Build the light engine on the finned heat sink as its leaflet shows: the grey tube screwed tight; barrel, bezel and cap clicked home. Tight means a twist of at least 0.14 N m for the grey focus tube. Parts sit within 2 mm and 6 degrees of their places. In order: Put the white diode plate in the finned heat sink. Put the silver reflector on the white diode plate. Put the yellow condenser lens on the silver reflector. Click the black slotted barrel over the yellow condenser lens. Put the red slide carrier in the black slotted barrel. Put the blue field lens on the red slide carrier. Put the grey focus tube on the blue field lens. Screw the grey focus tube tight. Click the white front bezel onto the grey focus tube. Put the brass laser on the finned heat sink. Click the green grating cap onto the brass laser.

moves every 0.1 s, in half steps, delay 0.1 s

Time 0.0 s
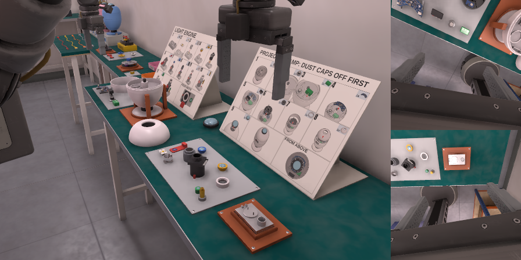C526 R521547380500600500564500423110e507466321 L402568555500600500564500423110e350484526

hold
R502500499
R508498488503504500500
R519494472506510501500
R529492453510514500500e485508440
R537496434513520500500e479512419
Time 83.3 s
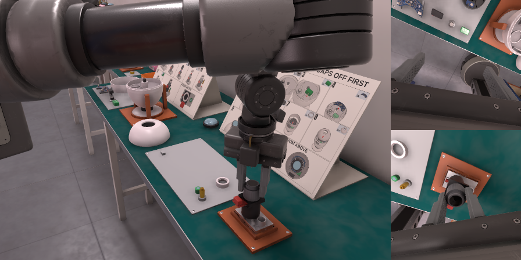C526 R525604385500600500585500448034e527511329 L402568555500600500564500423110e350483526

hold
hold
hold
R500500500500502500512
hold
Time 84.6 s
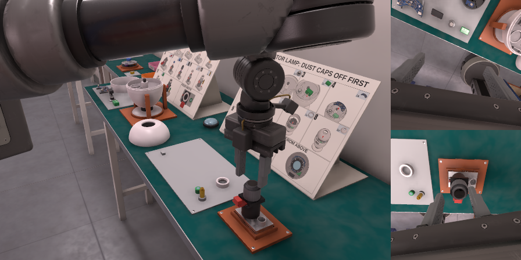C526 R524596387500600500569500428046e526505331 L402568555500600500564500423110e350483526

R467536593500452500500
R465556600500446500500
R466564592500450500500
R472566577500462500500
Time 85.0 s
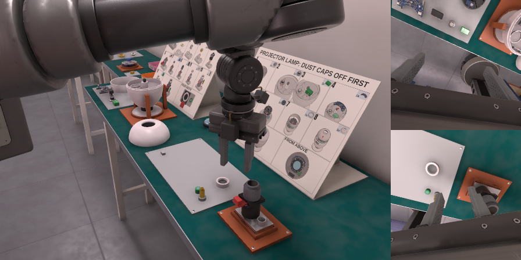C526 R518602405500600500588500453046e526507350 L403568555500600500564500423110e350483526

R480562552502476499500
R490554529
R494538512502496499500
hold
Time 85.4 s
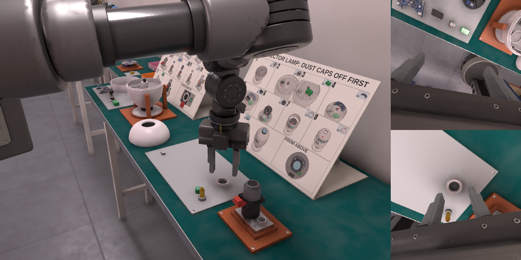C526 R513614417500600500596500471046e524516365 L402568555500600500564500423110e350483526

hold
hold
R500500500
R500502500
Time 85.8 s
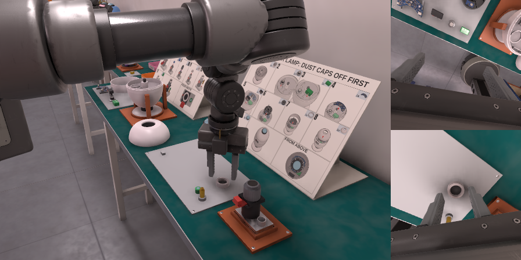C526 R513617418500600500596500472046e524518365 L402568555500600500564500423110e350483526

R500514500
R499524498
R499526498500502503500
R500522500
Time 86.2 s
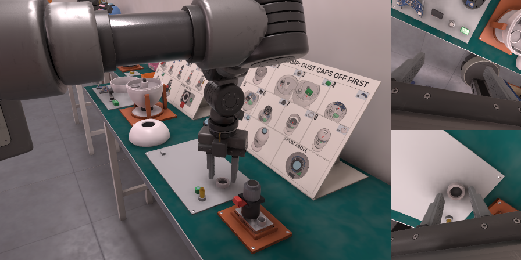C526 R513619418500600500596500472046e524520366 L402568555500600500564500423110e350483526

R500514500500500500500
hold
hold
hold
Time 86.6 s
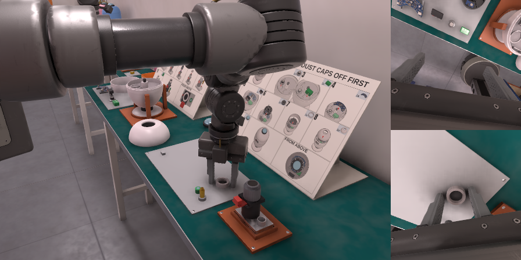C526 R513622418500600500596500471046e523522366 L403568555500600500564500423110e350483526

R502498499500500500460
R502500499500500500460
R500500500500500500460
R500500500500500500467
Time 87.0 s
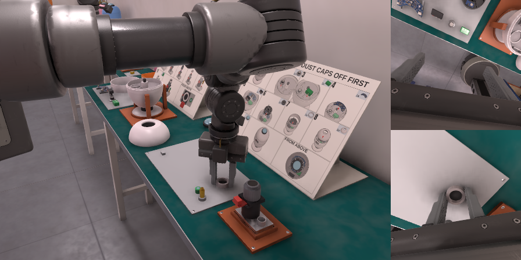C526 R513622417500600500596500471033e523522366 L402568555500600500564500423110e350483526

hold
R500500500
R500490497
R501470494
R506448482
R514432463
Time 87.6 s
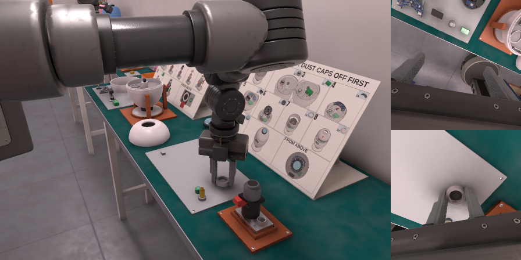C526 R513620417500600500596500471033e524520365 L403568555500600500564500423110e350483526

R522424441
R527424425e509442413
R531428414e504446407
R531432411e499454403
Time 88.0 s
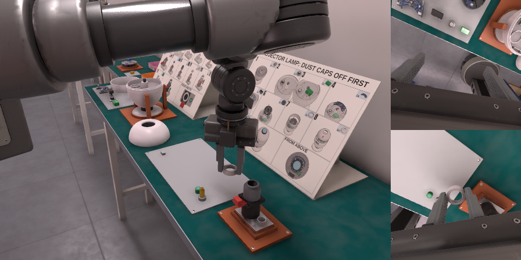C526 R517605407500600500596500471033e526510352 L402568555500600500564500423110e350483526

R529444415e496470406
R527462425e493480421
R522486444
R515512465
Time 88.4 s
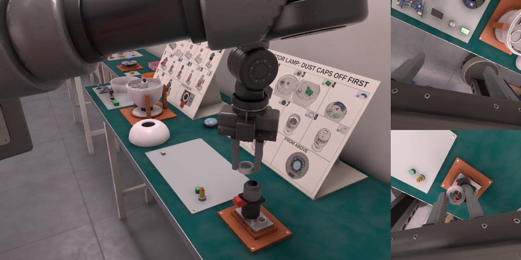C526 R523593390500600501596500471033e526503333 L402568555500600500564500423110e350483526

R507520484
R503514495
hold
R499500498
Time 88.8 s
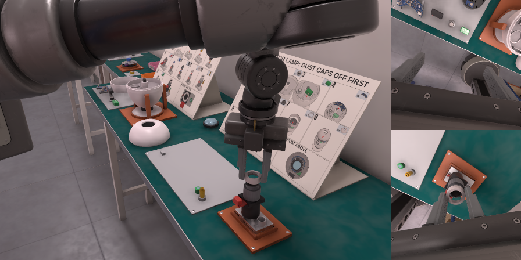C526 R526596385500600500596500471033e526505328 L403568555500600500564500423110e350483526

hold
hold
hold
R500504500
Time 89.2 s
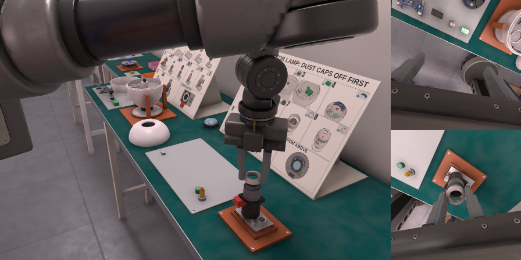C526 R525596385500600500596500471033e526505328 L402568555500600500564500423110e350483526

R500508500
R500510500
R500510500
R500510500
